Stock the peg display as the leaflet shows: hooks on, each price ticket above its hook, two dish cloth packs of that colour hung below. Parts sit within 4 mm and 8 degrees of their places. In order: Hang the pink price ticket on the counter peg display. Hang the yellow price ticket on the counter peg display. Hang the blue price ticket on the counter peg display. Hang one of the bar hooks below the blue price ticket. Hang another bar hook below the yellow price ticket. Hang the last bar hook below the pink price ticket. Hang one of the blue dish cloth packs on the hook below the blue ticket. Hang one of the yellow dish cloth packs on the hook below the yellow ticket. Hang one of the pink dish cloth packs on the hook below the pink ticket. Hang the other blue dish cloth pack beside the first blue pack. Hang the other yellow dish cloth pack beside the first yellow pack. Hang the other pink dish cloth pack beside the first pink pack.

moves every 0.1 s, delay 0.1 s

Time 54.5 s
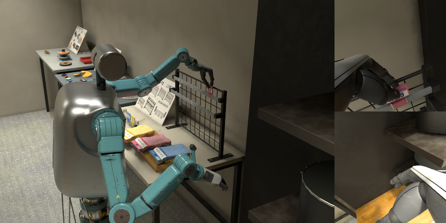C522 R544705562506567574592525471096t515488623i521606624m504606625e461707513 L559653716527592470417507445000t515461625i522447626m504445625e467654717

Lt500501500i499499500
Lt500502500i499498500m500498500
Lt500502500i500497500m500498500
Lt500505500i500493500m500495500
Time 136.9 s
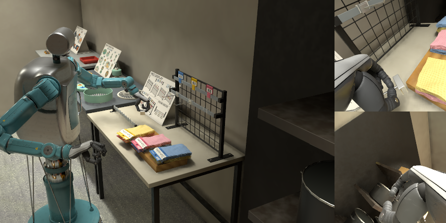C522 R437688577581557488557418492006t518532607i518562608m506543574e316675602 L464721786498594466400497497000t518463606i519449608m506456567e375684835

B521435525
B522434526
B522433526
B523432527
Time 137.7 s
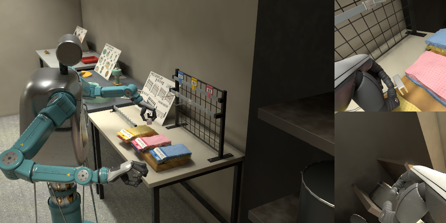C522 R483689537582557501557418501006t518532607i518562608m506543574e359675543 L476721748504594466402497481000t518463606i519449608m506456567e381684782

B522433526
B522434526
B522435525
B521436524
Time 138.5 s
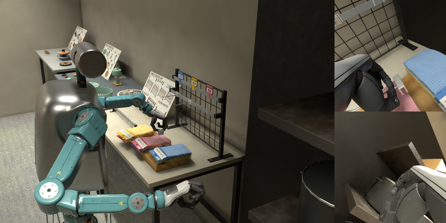C522 R532689506581557514556418510006t518532607i518562608m506543574e409675492 L493721713509594468406497466000t518463606i519449608m506456567e394684732

B516451519
B515454517
B513458516
B512462515
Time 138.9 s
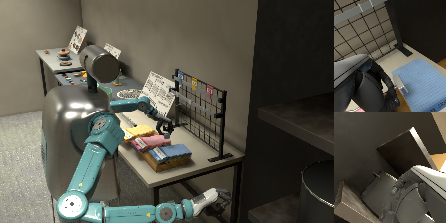C522 R552689496580557519556418513006t518532607i518562608m506543574e431675475 L501721700511594468408497461000t518463606i519449608m506456567e401684713

B511466513
B509471511
B507476509
B506480508
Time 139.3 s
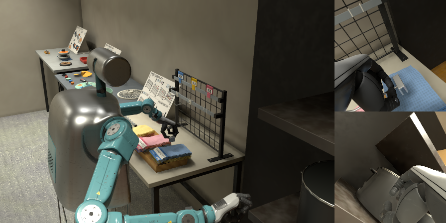C522 R567689490579557522555418515006t518532607i518562608m506543574e446675464 L507721692512594469410497457000t518463606i519449608m506456567e406684701

B505485506
B503490504
B502494502
hold
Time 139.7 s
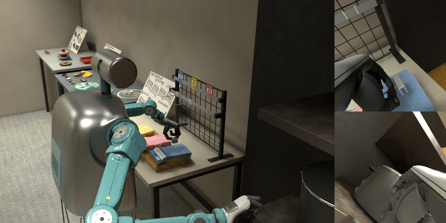C522 R574689487578557524555418516006t518532607i518562608m506543574e453675459 L510721688513594469411497455000t518463606i519449608m506456567e409684695

hold
hold
hold
hold
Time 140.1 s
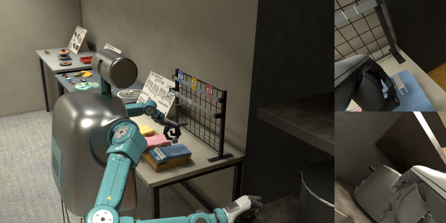C522 R574689487579557524555418516006t518532607i518562608m506543574e453675459 L510721688513594469411497455000t518463606i519449608m506456567e409684695

L504492503500493501500
L508483507501485501500
L510479508501481501500
L511480508501481502500
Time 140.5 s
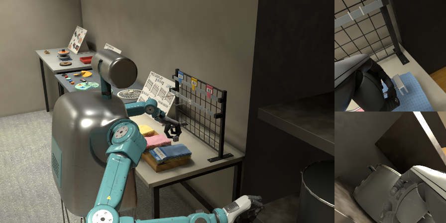C522 R574689487579557524555418516006t518532607i518562608m506543574e453675459 L512718689515594471416497446000t518463606i519449608m506456567e411685694

L511482507501482502500
L511482507501482502500
L511482507501481501500
L512483507501481501500
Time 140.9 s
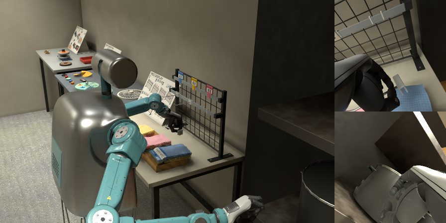C522 R574689487579557524555418516006t518532607i518562608m506543574e453675459 L516710693520595476433495426000t518463606i519449608m506456567e420686693

L512484506502482502500
L512483506502482502500
L512483506501481502500
L512483507501481502500
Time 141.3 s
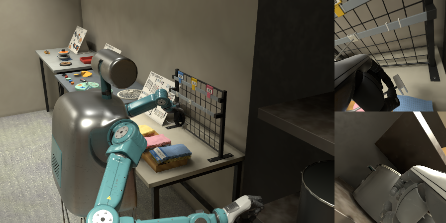C522 R574689487579557524555418516006t518532607i518562608m506543574e453675459 L521703696523596484456496410000t518463606i519449608m506456567e432686691

L512483506501482502500
L512483506501482501500
L512484506501482501500
L512484506502482502500
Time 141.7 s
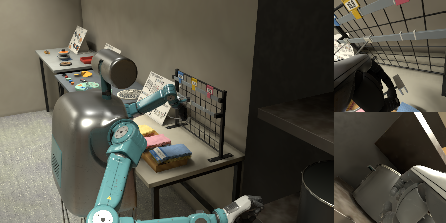C522 R574689487579557524555418516006t518532607i518562608m506543574e453675459 L526696699525597491482496402000t518463606i519449608m506456567e445682688

L513484506502482502500e529480493
L514484505501482502500e524466503
L513484505501482502500e520451511
L512483507501481502500e519448508
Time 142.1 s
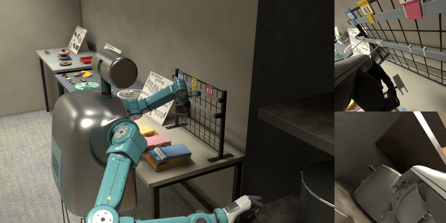C522 R574689487579557524555418516006t518532607i518562608m506543574e453675459 L532689701523597499509497400000t518463606i519449608m506456567e457673686

L513484509501481501500e522455498
L516485509501482501500i501504497e526464487
L522488511501484501500t500497499m500499499e530471476
L527492513500487500500e533474466
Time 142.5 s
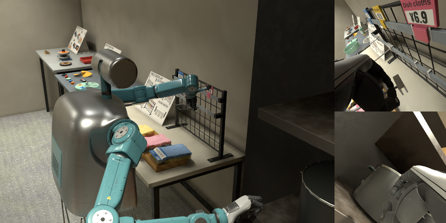C522 R574689487579557524555418516006t518532607i518562608m506543574e453675459 L538683705520598507536499407000t518463606i519449608m506456567e467654685

L525498512500493500500m500499498
L521503510
L517505509501500500500
L510503506
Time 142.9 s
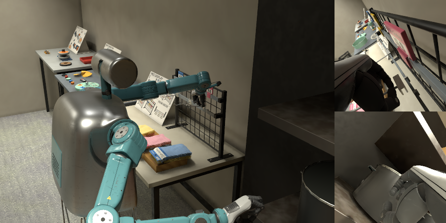C522 R574689487579557524555418516006t518532607i518562608m506543574e453675459 L547681710518598509547499412000t518463606i519449608m506455566e479644671

hold
hold
Lt500498499i501503498m500500501
L501501499
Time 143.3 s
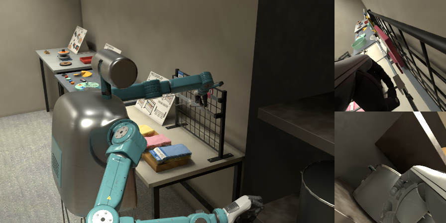C522 R574689487579557524555418516006t518532607i518562608m506543574e453675459 L550682712518598510547500412000t518463606i519449608m506455565e483641665

Lm500501502
L500500500500500499500i500503498
L500500500499499497500
L499501500498498495500
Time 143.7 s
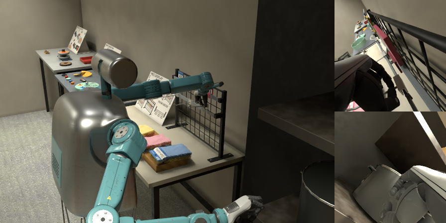C522 R574689487579557524555418516006t518532607i518562608m506543574e453675459 L550682712519598510547500412000t518463606i520449608m506456567e482642665

L499501500497498493500
L498501500497498494500
L499501500498498496500
L500503500
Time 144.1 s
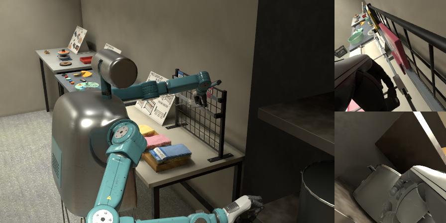C522 R574689487579557524555418516006t518532607i518562608m506543574e453675459 L550682712527596507549493413000t517463606i519449608m507456567e478645672

L500506500500500499500
L500507500
L500509500501500499500
L500511500501500498500
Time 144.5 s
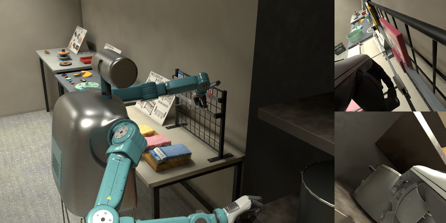C522 R574689487579557524555418516006t518532607i518562608m506543574e453675459 L550684712529596507550491414000t517463606i519449608m507456567e478647673

L500514500501500498500
L500513500501500498500
L500509499
hold
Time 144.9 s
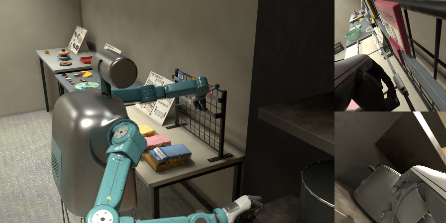C522 R574689487579557524555418516006t518532607i518562608m506543574e453675459 L550689712531595509550492414000t517463606i519449608m507456567e476651675

hold
L500500500
L500500501t500496499i501505497
Lt500497499i501504498m500500499
L500501502t500499499i500501499m500500499
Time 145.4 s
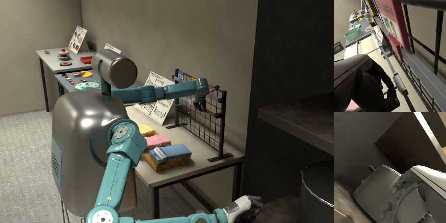C522 R574689487579557524555418516006t518532607i518562608m506543574e453675459 L550690712531595509550492414000t517463606i519449608m507456567e476652675

Lt500501500i500499500m500500501
Lt500501500i499498500m500500501
Lt500502500i499497500
Lt500503500i499497500
Lt500506501i499493500m500500501
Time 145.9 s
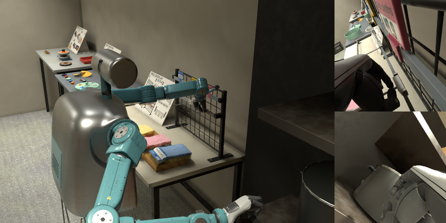C522 R574689487579557524555418516006t518532607i518562608m506543574e453675459 L550690712531595509550492414000t517464606i519447608m507456568e476652675

Lt500507500i499492500m500500502
Lt500504500m500499503
Lt501500500m500499503
Lt501497500m500500502
